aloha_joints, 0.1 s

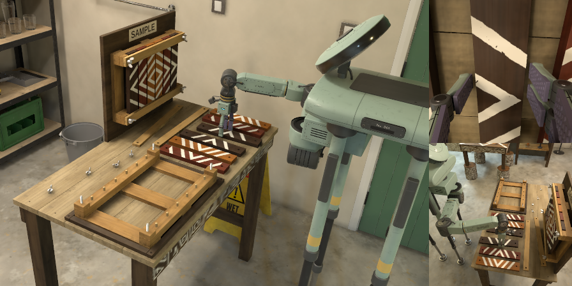R joints 82 99 -84 102 -80 94 18, 660 -253 29, 0 0 -100, 5 -100 0, 64. Torso joints 589. Base. Camera -100 1442 1006, 37 -79 -49, -88 -46 7
[1.427, 1.726, -1.474, 1.776, -1.402, 1.634, 0.310, 0.53, 0.589, 0.000, 0.000, 0.000]

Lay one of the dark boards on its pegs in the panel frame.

[1.429, 1.721, -1.480, 1.780, -1.409, 1.627, 0.312, 0.53, 0.589, 0.000, 0.000, 0.000]
